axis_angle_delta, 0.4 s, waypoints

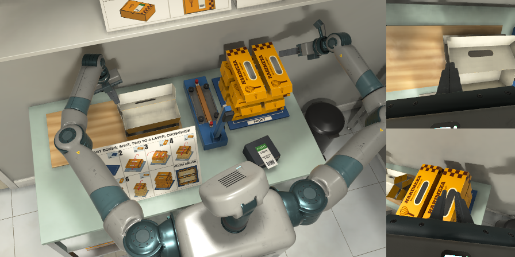R 743 -485 314, 53 42 -74, 25 -91 -34, 23. L 777 245 165, -5 -18 -98, 14 -98 17, 0. Base. Camera -165 203 1578, 45 -15 -88, -26 -97 3

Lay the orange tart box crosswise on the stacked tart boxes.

right position: -6.8 12.8 6.8; rotation: -0.15 0.55 -0.82 22.6; gripper: 3.4
left position: -8.6 -5.5 12.1; rotation: -0.11 -0.33 0.94 16.1
base: 0.0 0.0 0.0
